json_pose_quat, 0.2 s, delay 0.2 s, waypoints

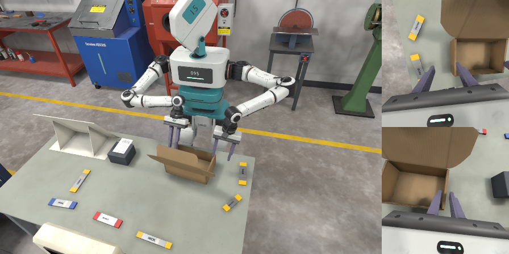R 454 -55 910, 52 -4 -86, -9 -100 0, 26. L 486 229 941, 14 -16 -98, 4 -99 16, 69. Base. Camera 1276 380 1869, -70 -27 -67, -30 95 -7
{"right": {"position": [0.454, -0.055, 0.910], "rotation": [0.010, 0.962, -0.045, 0.268], "gripper": 0.026}, "left": {"position": [0.486, 0.229, 0.941], "rotation": [0.081, 0.994, 0.023, 0.067], "gripper": 0.069}, "base": [0.000, 0.000, 0.000]}

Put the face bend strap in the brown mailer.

{"right": {"position": [0.455, -0.055, 0.910], "rotation": [0.012, 0.964, -0.046, 0.263]}, "left": {"position": [0.467, 0.337, 0.895], "rotation": [-0.005, 0.995, 0.052, 0.085]}, "base": [0.000, 0.000, -0.001]}
